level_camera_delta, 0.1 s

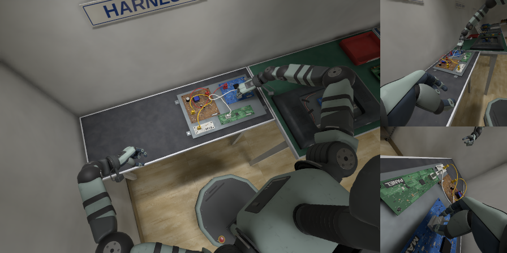R 288 944 539, -12 99 12, -95 -8 -31, 8, tips 11 25 105, 13 54 106, 6 37 53, -8 36 47. L -185 796 149, 59 80 -14, -25 1 -97, 12, tips 13 -22 104, 12 -57 105, 5 -37 62, -8 -34 55. Base. Camera 985, 1 94 35, 100 -1 0

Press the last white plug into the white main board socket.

R500502500499500499492t503515495i503485495m500500501r500500501 L500500499500500500499t500500501i500500500m499500500r500500499 B500500500
